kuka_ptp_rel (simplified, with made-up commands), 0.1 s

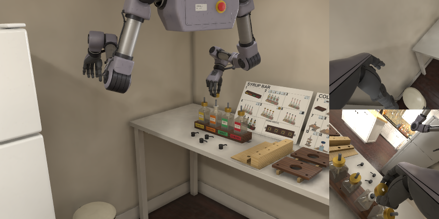R joints 6 23 89 57 -111 -110, 355 -333 233, 0 0 -100, -47 88 0, 30, tips 15 23 125, 22 68 126, 5 67 125, -12 43 55, -28 41 51. L joints -5 21 128 15 -84 13, 430 331 396, 0 0 -100, -100 0 0, 96, tips 15 12 123, 26 -105 124, 5 -106 125, -16 -106 122, -40 -102 103. Torso joints 732. Base. Camera -1183 706 703, 87 -40 -29, -43 -90 -4

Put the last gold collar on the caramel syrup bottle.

R: PTP_REL {A1 0.22, A2 -0.50, A3 -1.40, A4 -0.88, A5 0.63, A6 -1.08}
R: GRIP(14.7)
